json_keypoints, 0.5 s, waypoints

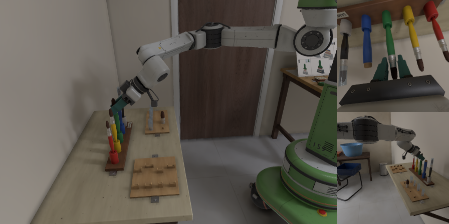R 1015 -279 168, 72 -30 -63, 39 92 0, 28. Camera 1158 489 526, -39 -80 -46, -89 46 -4
{"arm": {"points": [928.8, -242.2, 243.3, 1005.4, -300.9, 167.9, 1024.1, -256.2, 167.7]}}

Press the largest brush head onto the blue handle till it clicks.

{"arm": {"points": [915.3, -237.3, 253.5, 990.7, -299.5, 178.5, 1012.3, -247.9, 178.2]}}
